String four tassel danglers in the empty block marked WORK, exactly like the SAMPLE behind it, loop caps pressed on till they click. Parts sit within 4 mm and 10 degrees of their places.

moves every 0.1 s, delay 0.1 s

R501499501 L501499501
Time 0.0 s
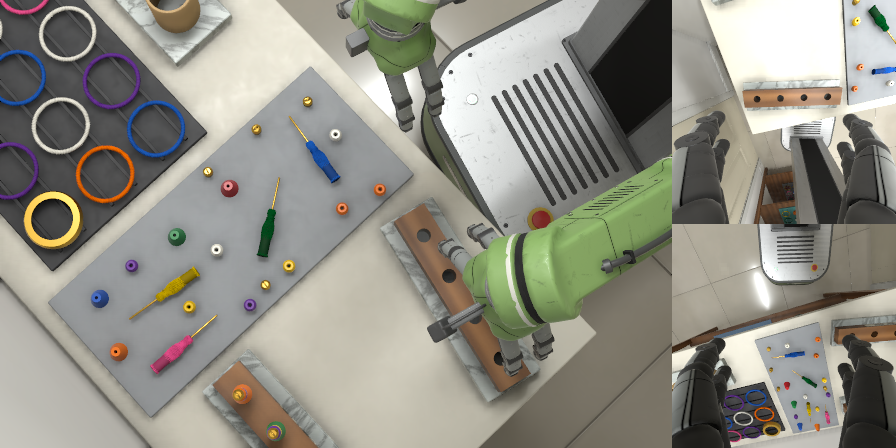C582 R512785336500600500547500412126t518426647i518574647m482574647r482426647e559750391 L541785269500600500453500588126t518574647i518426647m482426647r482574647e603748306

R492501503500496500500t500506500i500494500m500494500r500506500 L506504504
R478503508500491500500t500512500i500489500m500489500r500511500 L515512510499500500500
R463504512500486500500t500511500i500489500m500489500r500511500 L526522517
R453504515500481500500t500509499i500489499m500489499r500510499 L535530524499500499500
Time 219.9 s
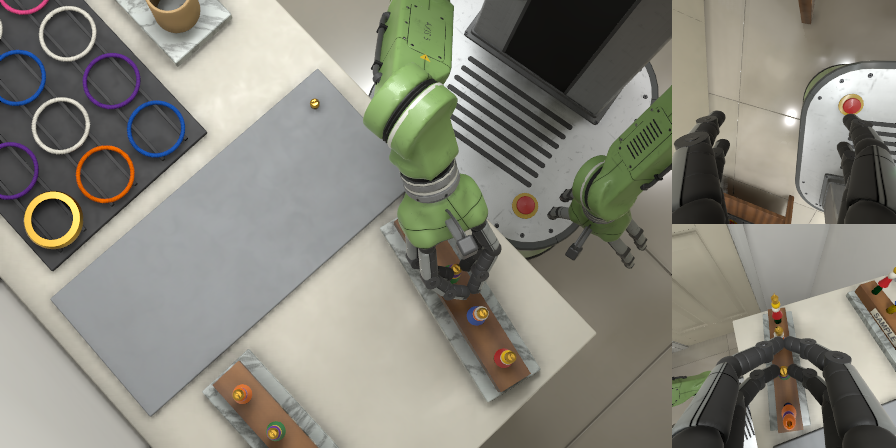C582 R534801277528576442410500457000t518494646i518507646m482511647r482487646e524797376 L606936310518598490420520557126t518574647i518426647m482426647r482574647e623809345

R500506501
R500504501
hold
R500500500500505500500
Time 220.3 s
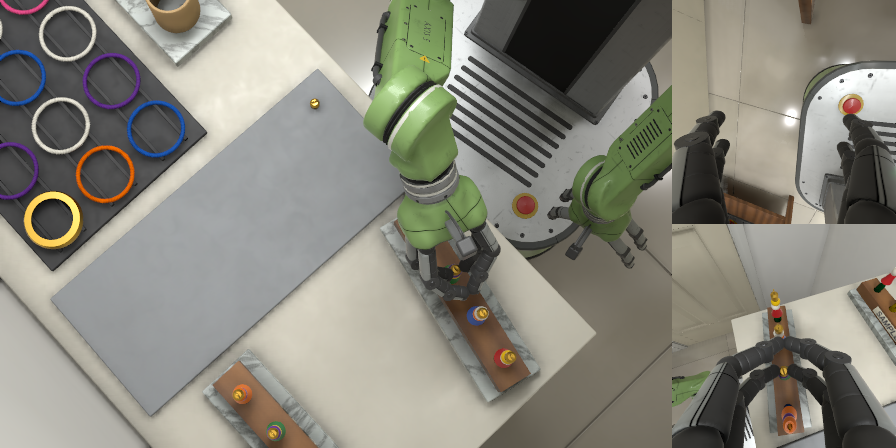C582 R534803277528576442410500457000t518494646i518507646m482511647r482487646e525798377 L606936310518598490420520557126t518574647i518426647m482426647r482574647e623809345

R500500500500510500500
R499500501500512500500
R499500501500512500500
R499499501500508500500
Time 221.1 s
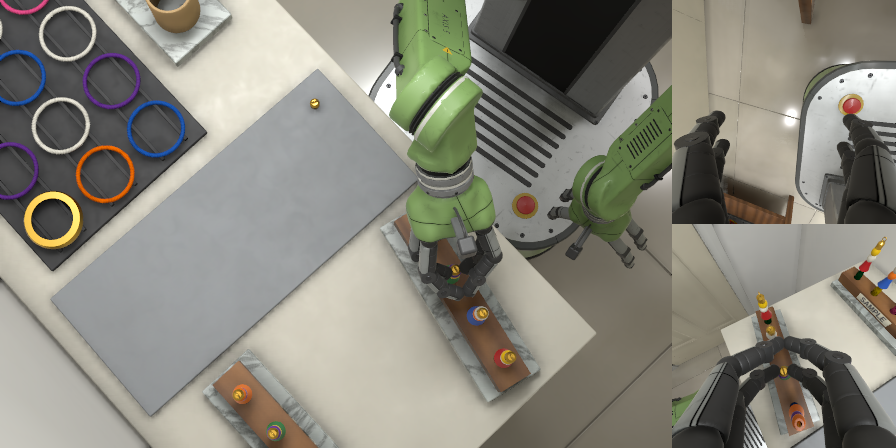C582 R533803276517576438403501474000t518494646i518507646m482511647r482487646e525798379 L606936310518598490420520557126t518574647i518426647m482426647r482574647e623809345

hold
Rt500501500i500498499m500495498r500504499
Rt500496500i500503500m500500499r500500499
Rt500490501i500509501m500506500r500496500
Rt500488501i500512501m500508500r500494500
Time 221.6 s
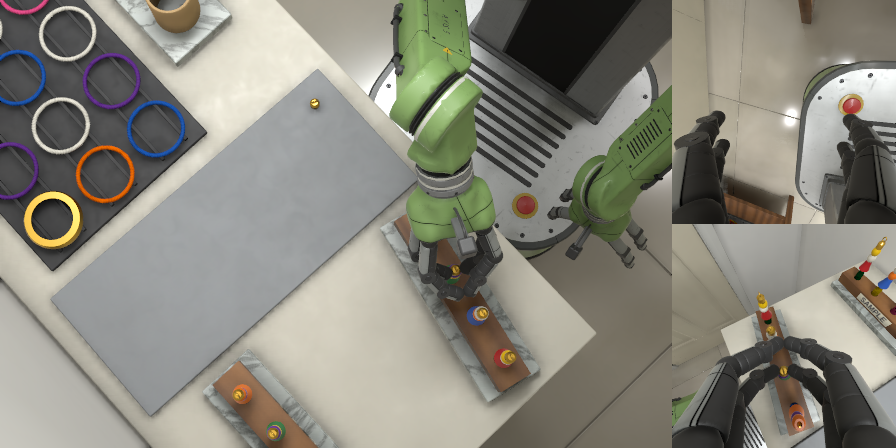C582 R533803276517576438403501474004t518490646i518509646m482513646r482486646e525798379 L606936310518598490420520557126t518574647i518426647m482426647r482574647e623809345

Rt500491500m500507500r500494500
Rr500496500
Rr500499500
hold
hold
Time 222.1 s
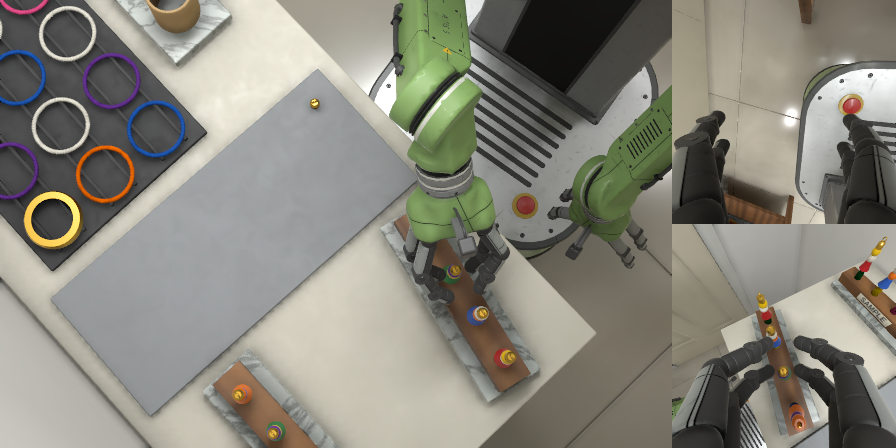C582 R533803276517576438403501474022t518481646i518519647m482519647r482481646e525798379 L606936310518598490420520557126t518574647i518426647m482426647r482574647e623809345

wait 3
R499495502500501500500
R498485504500503500500
R492483512500510500500
R482489526500522500500
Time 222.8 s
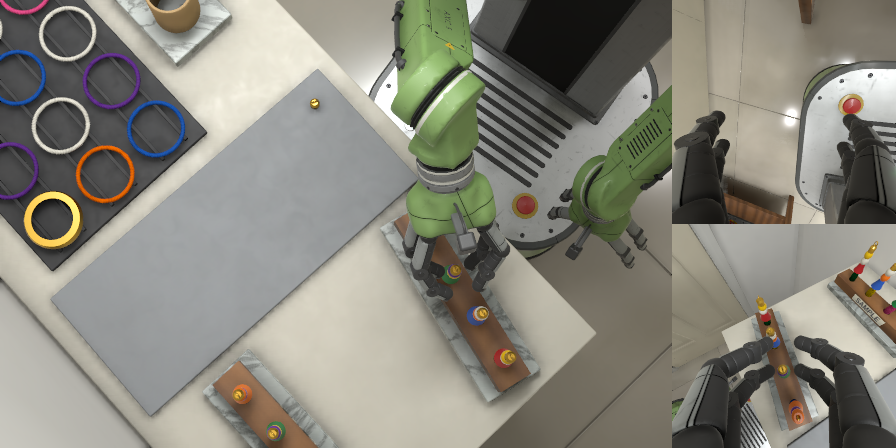C582 R532798279513576437402501481022t518481646i518519647m482519647r482481646e526797380 L606936310518598490420520557126t518574647i518426647m482426647r482574647e623809345

R474499538500533500500
R470507545500539500500
R468513547501541501500
R466517546501542501500
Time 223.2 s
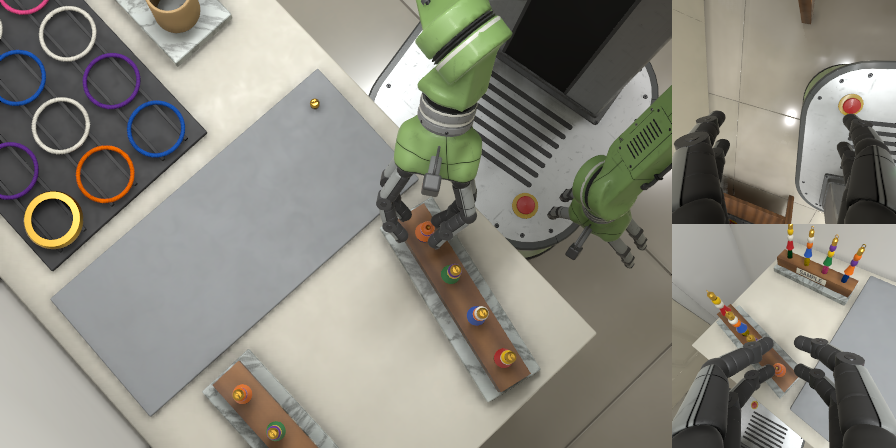C582 R518800297479576439406501534022t518481646i518519647m482520647r482481646e524797397 L606935310517598489420520557126t518574647i518426647m482426647r482574647e623809345

R466519545501543500500
R466519545501543500500
R466520545501542501500
R467521544501541501500
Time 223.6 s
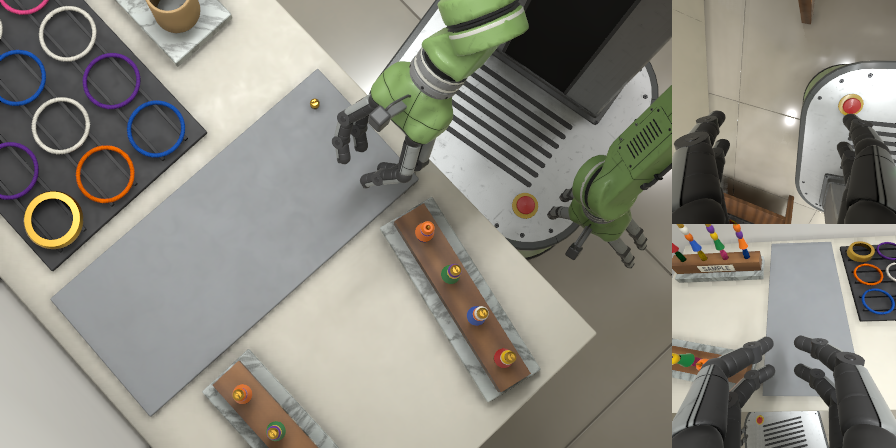C582 R503808317448577463443501582022t518481646i518519647m482520647r482481646e521796406 L606936310518598490420520557126t518574647i518426647m482426647r482574647e623809345

R468520541501539501500
R471520537501536501500
R476521531501530500500
R483521521501521500500
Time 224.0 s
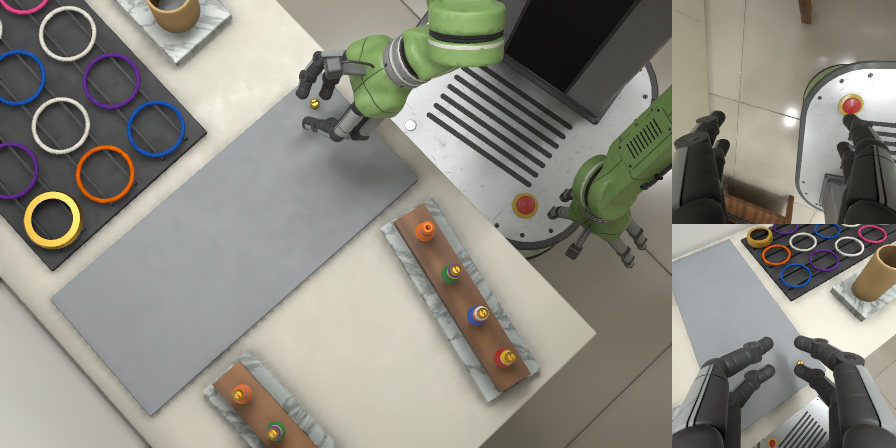C582 R490817333437577493491501600022t518481646i518519647m482520647r482481646e524795409 L606935310518598489420520557126t518574647i518426647m482426647r482574647e623809345

R490518512501512500500
R496514505
R499509501
R500506500
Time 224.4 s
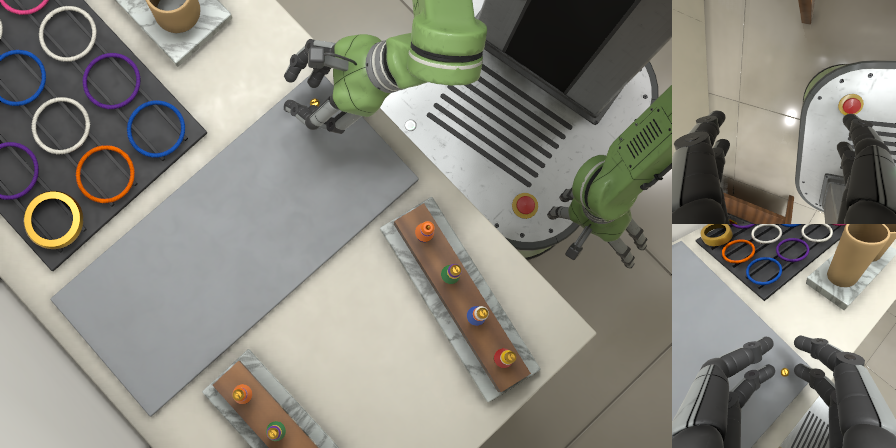C582 R488823336436577501502500600022t518481646i518519647m482520647r482481646e525796410 L606935310518598489420520557126t518574647i518426647m482426647r482574647e623809345

hold
hold
R500500500
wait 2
R501509501
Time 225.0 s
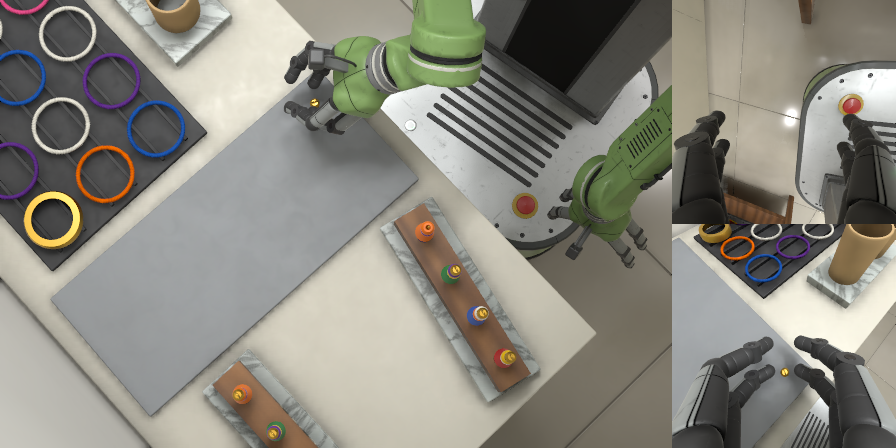C582 R488824336436577501502500600022t518481646i518519647m482520647r482481646e525796410 L606935310518598489420520557126t518574647i518426647m482426647r482574647e623809345

R501517501
R501516500
R500510500
R500505500
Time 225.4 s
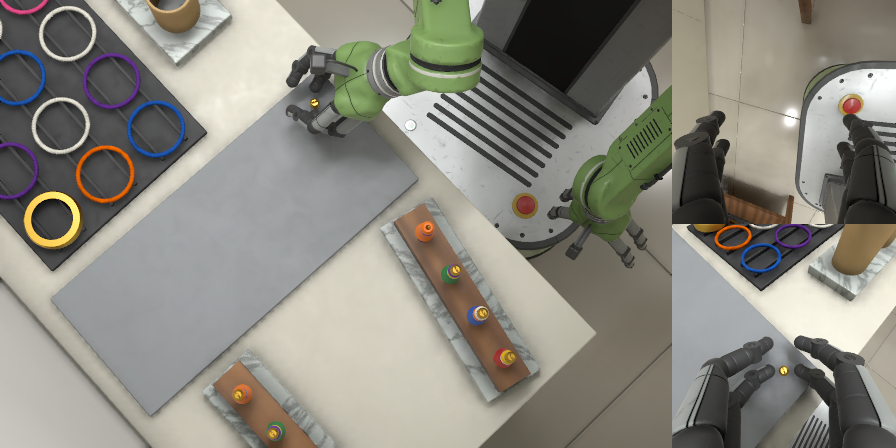C582 R488830337436577501502500600022t518481646i518519647m482520647r482481646e525798411 L606935310518598489420520557126t518574647i518426647m482426647r482574647e623809345

hold
hold
Rt500504500i500494499m500496500r500504500
hold
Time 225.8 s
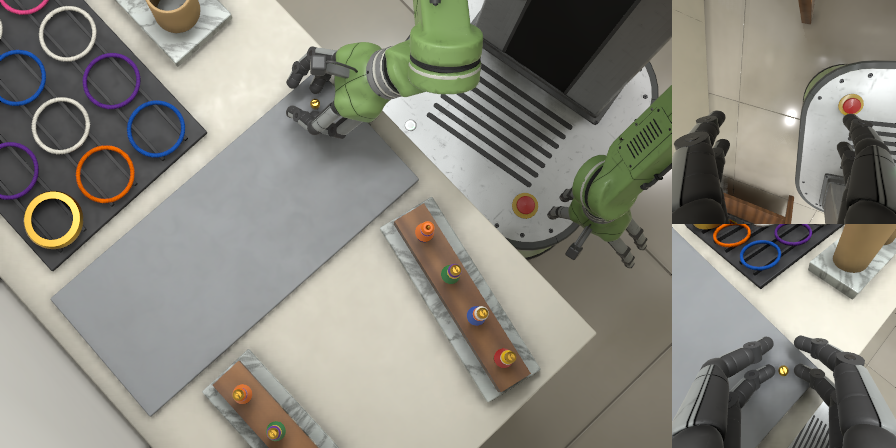C582 R488830337436577501502500600021t518482646i518519647m482519646r482482646e525798411 L606936310518598489420520557126t518574647i518426647m482426647r482574647e623809345

Rt500504500m500495500r500504500
Rt500504500i500495500m500495500r500504500
Rt500504500i500496500m500495500r500504500
Rt500504500i500496500m500495500r500504500
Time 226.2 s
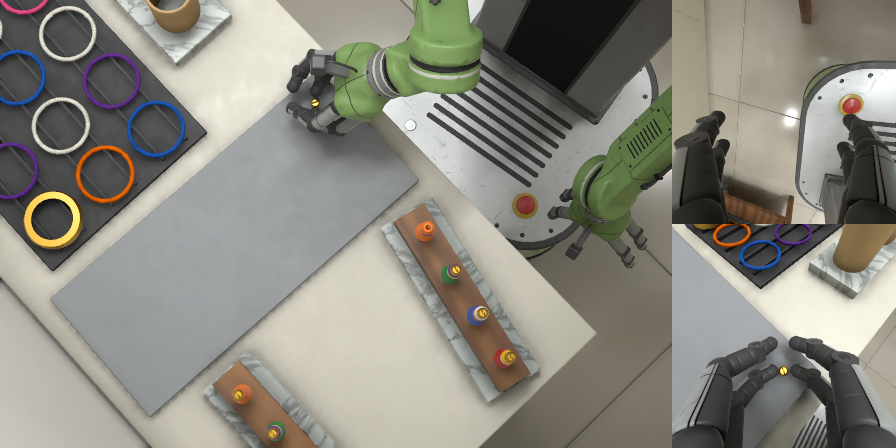C582 R488830337436577501502500600009t518487646i518512646m482514646r482486646e525798411 L606935310518598489420520557126t518574647i518426647m482426647r482574647e623809345

Rt500504500i500495500m500495500r500505500
Rt500504500m500500499r500499500
Rt500504501i500496501m500501500r500499500
R500501500t500504500i500495500
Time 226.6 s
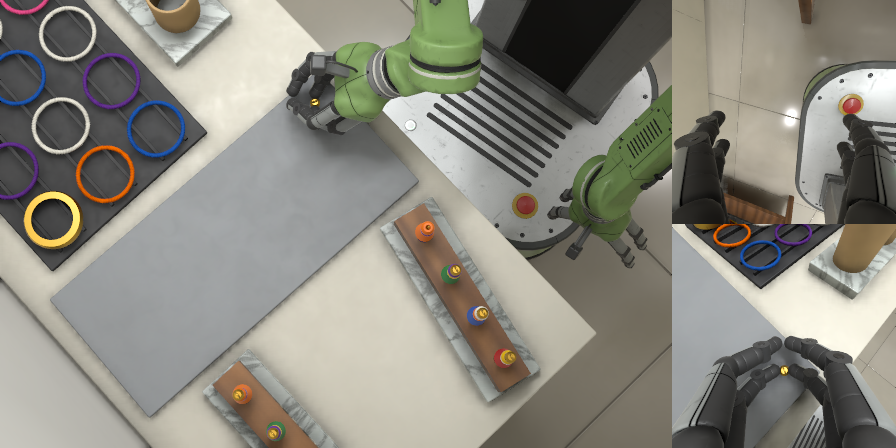C582 R488830337436577501502500600000t518492646i518508647m482513647r482487647e525798411 L606936310518598489420520557126t518574647i518426647m482426647r482574647e623809345

Rt500500499i500499500m500498500r500502500
Rt500503498i500494497m500493498r500507498
R500497499t500502498i500496497m500494498r500506498
R500491499t500505498i500493496m500491497r500509497
R506484493500492500500t500502499i500497498m500495498r500505498
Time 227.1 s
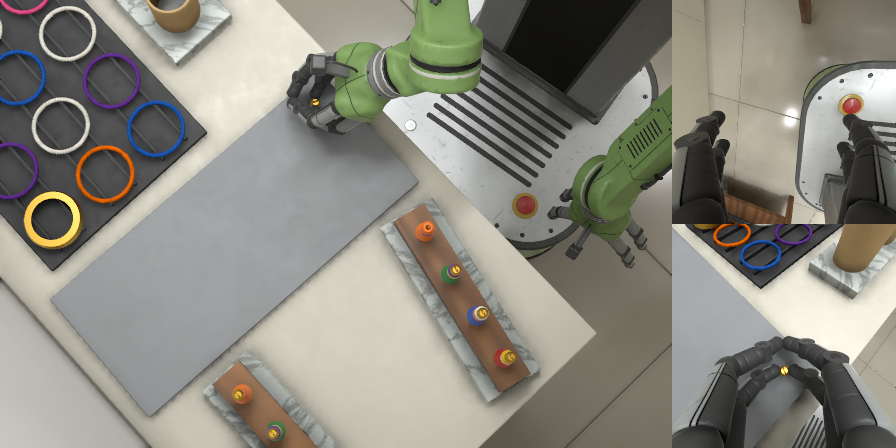C582 R488829336436577501501500600000t518493646i518506646m482512647r482488647e525798411 L606936310518598489420520557126t518574647i518426647m482426647r482574647e623809345

R516479483500478500500
R524476474500466500500
R529475468500459500500
R531476465500455500500
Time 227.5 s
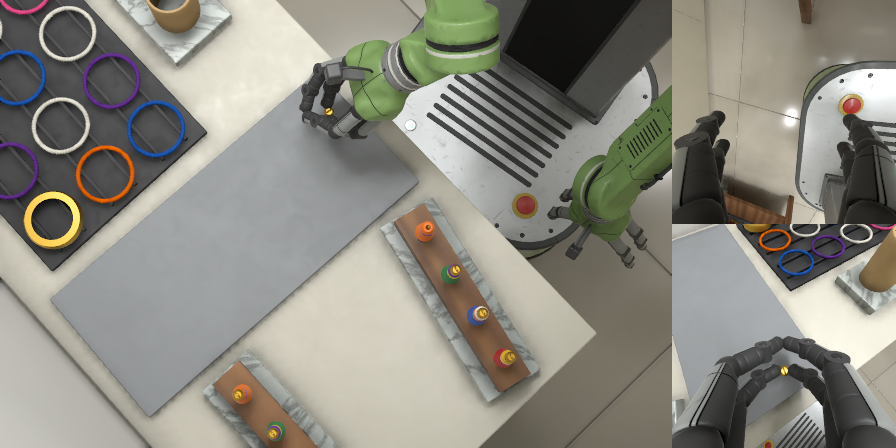C582 R496820328440577478466500594000t518493646i518506646m482512646r482488647e520796413 L606935310518598489420520557126t518574647i518426647m482426647r482574647e623809345

R532477463499453500500
R531478463499453500500
R531478463499454499500
R529478464499457499500
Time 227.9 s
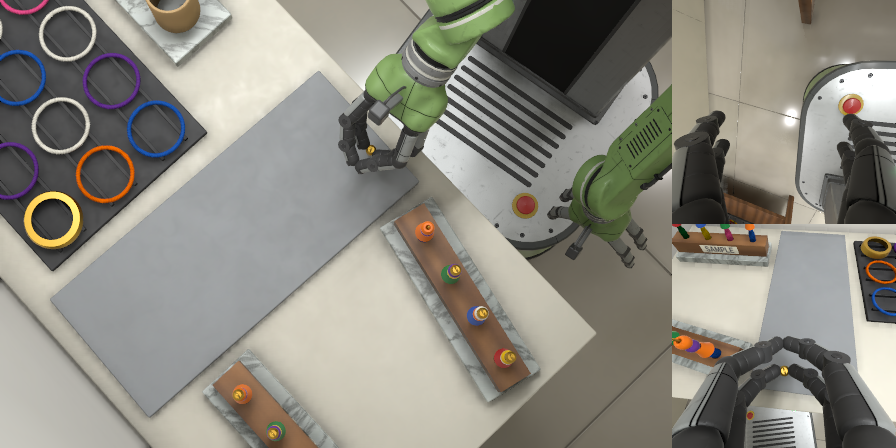C582 R510811311467577446414499551000t518493646i518506646m482512646r482488647e523797412 L606935310518598489420520557126t518574647i518426647m482426647r482574647e623809345

R526480467499460499500
R521484473499467499500
R515488479499475499500
R510492485499482499500
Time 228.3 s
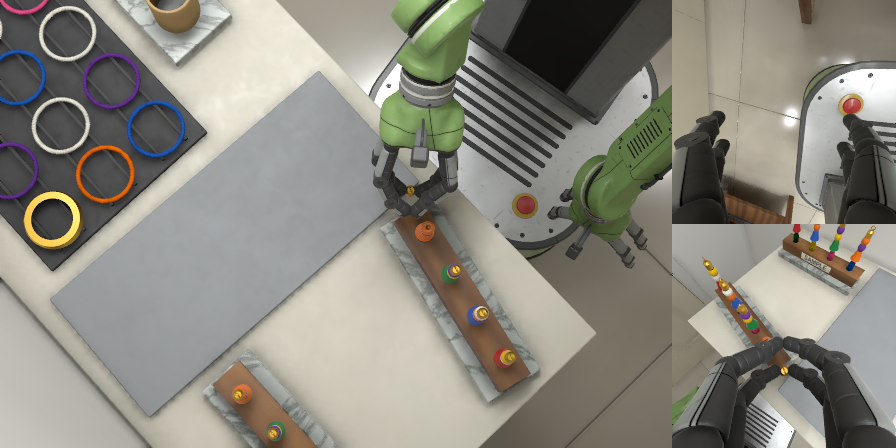C582 R522803298500577436400500500000t518493646i518506646m482512646r482488647e527797400 L606936310518598489420520557126t518574647i518426647m482426647r482574647e623809345

R507494491499488500500
R504496495499493500500
R502498497500496499500
hold
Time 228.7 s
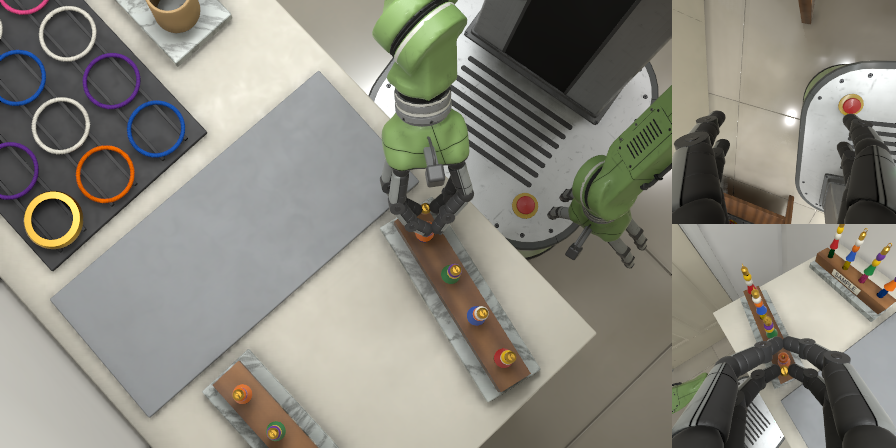C582 R525801294510576436401500484000t518493646i518506646m482512646r482488647e527797396 L606936310518598489420520557126t518574647i518426647m482426647r482574647e623809345

hold
hold
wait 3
R502500495
R503499490
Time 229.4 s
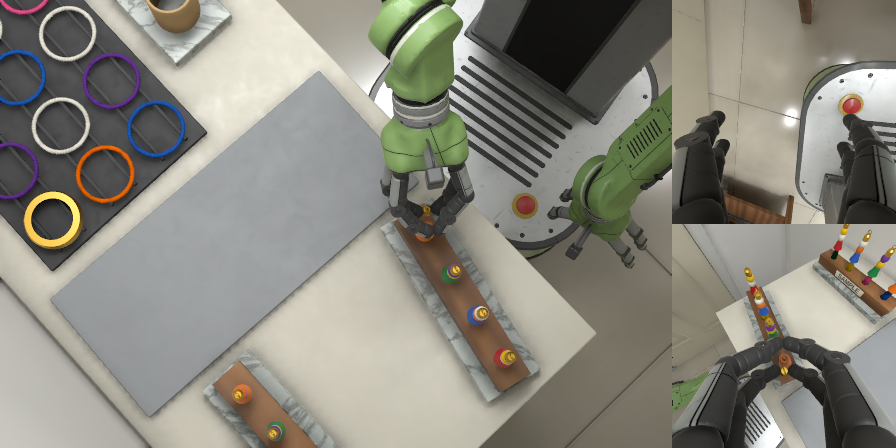C582 R525801294511577437401501483000t518493646i518506646m482512646r482488647e527797395 L606935310518598489420520557126t518574647i518426647m482426647r482574647e623809345

R502499489
R501500492
R500501496
R500503499
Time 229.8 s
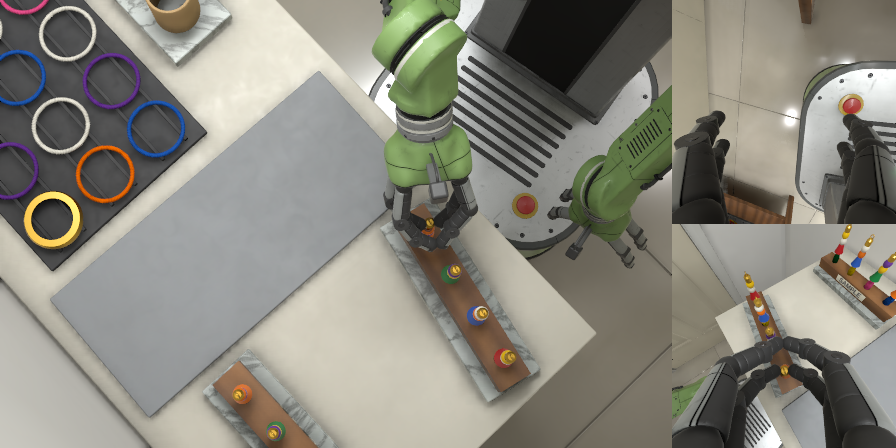C582 R526800290511577437401501483000t518493646i518506646m482512646r482488647e526797391 L606936310518598490420520557126t518574647i518426647m482426647r482574647e623809345

R500505500
R500506500
R500504500
hold
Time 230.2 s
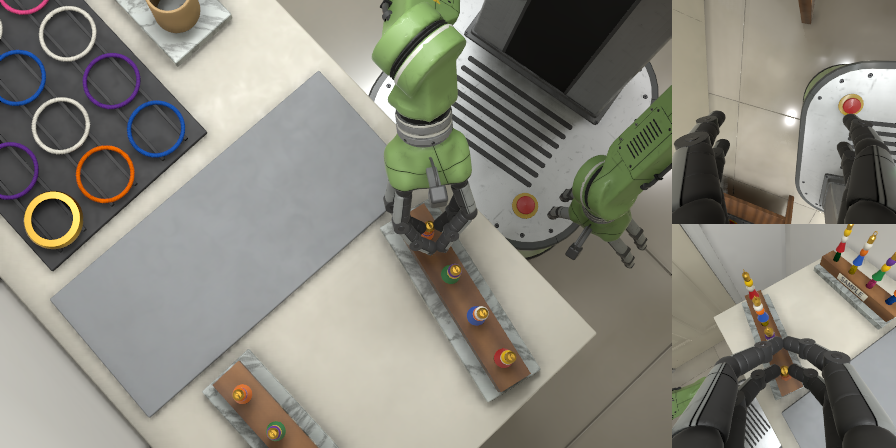C582 R526803289511577437401501483000t518493646i518506646m482512646r482488647e527798392 L606936310518598489420520557126t518574647i518426647m482426647r482574647e623809345

R500501501
hold
hold
hold
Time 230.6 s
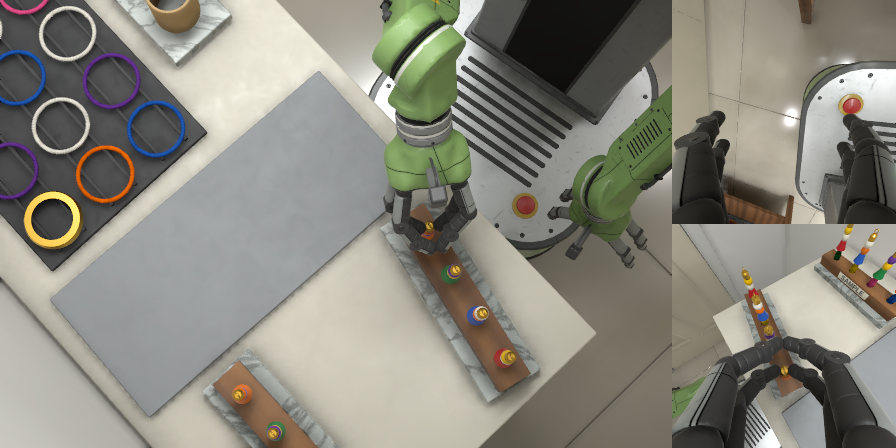C582 R526803290511577437401501483000t518493646i518506646m482512646r482488646e527798393 L606936310518598490420520557126t518574647i518426647m482426647r482574647e623809345

Rt500501499i500498499m500497498r500504498
Rt500495500i500505500m500501499r500499499
R500499500t500489501i500511501m500506500r500494500
Rt500488501i500513501m500507501r500492501
Rm500507501r500493501
Ri500506500m500504500
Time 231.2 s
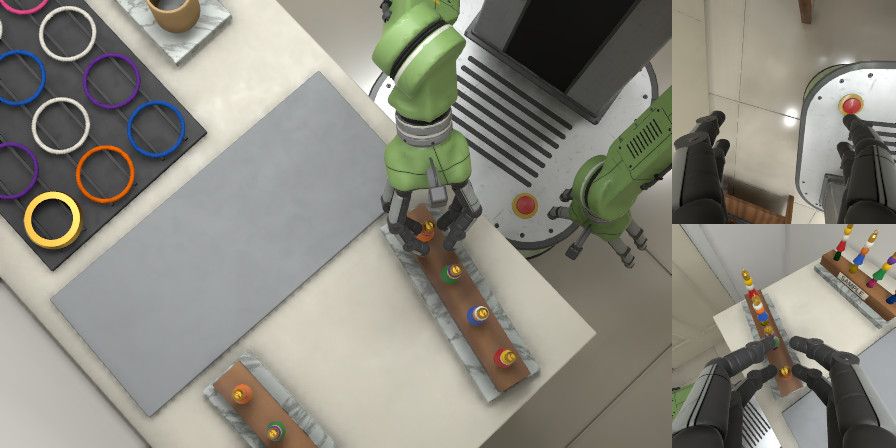C582 R526803289511577437401501483021t518481647i518517647m482518647r482482647e527798392 L606936310518598490420520557126t518574647i518426647m482426647r482574647e623809345

hold
hold
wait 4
R500495499500502500500
R500487497501505501500
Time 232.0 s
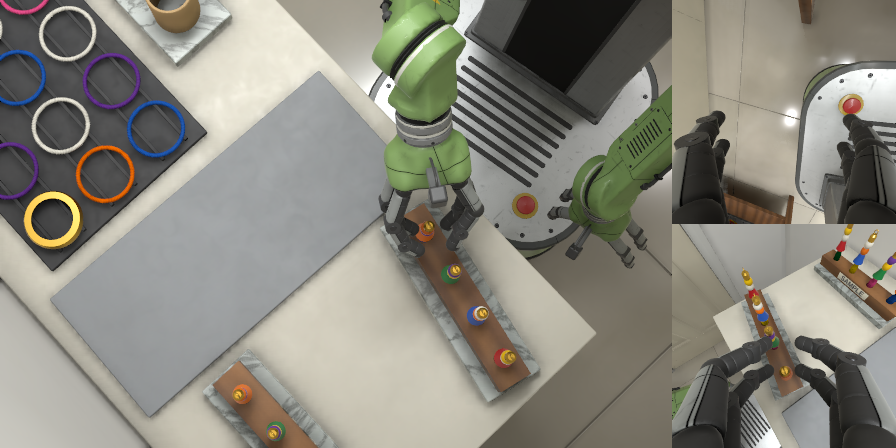C582 R526803289511577437401501484024t518480647i518520646m482520646r482480647e526798392 L606936310518598490420520557126t518574647i518426647m482426647r482574647e623809345

R500484490505515501500
R501486481509531500500
R501489474511542498500
R502491470511547497500
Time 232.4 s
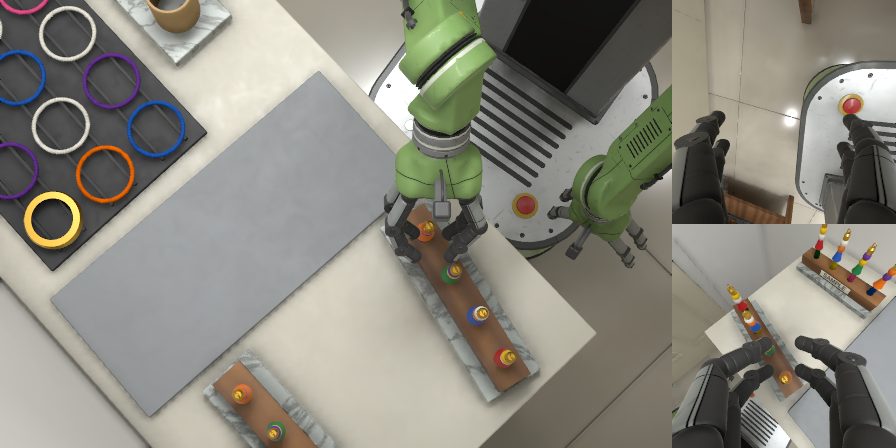C582 R525797284491582444401501516024t518480647i518520646m482520646r482480647e527792376 L606935310518598489420520557126t518574647i518426647m482426647r482574647e623809345

R502493471510549495500
R503494474510549493500
R505495478508547492500
R507496482506544491500
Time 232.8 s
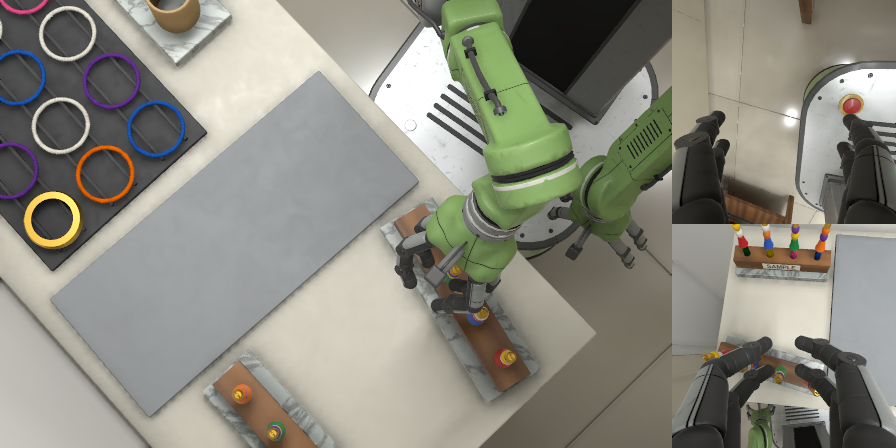C582 R526794272469591474437501578024t518480647i518520646m482520646r482480647e533776351 L606936309518598490420520557126t518574647i518426647m482426647r482574647e623809345

R510497486504542490500
R514496490503544489500
R518496494501547488500
R522497497498548488500
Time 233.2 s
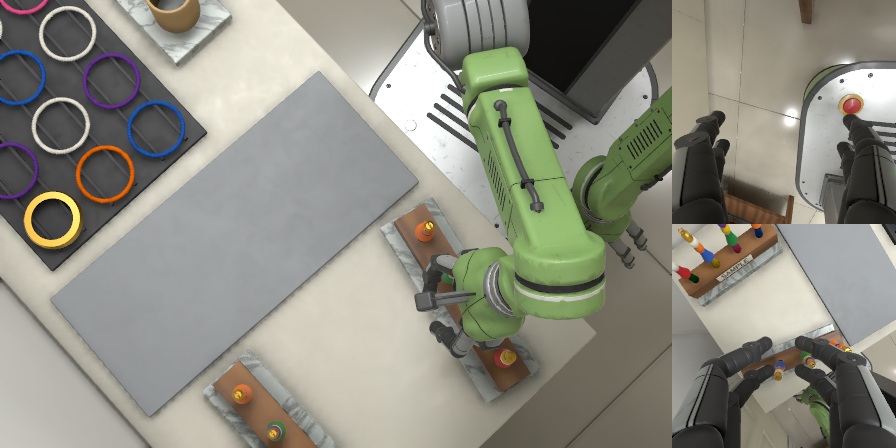C582 R532793267474597499499500600024t518480647i518520646m482520646r482480647e535757337 L606936309518598490420520557126t518574647i518426647m482426647r482574647e623809345

R524497500496548488500
R524498502495545489500
R522499502494540491500
R518502503495532493500
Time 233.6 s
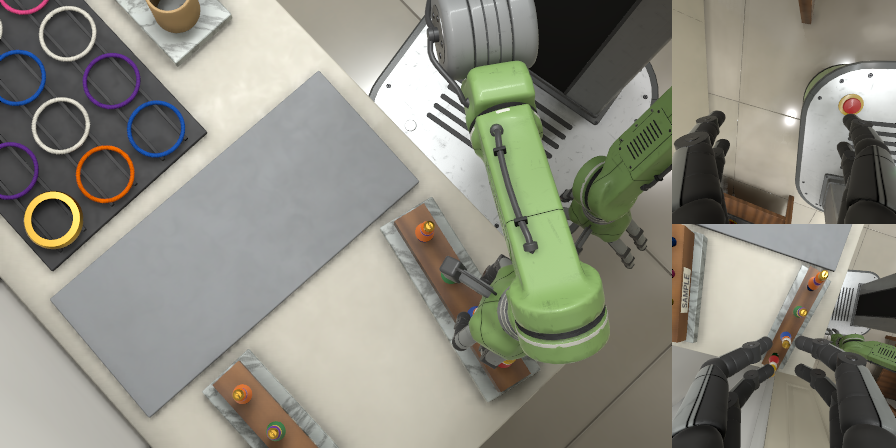C582 R543792266493600505563500578024t518480647i518520646m482520646r482480647e535754336 L606936309518598490420520557126t518574647i518426647m482426647r482574647e623809345

R513503503496524495500
R509504502497516497500
R505505501498509499500e501506503
R502504501499504499500e500502503
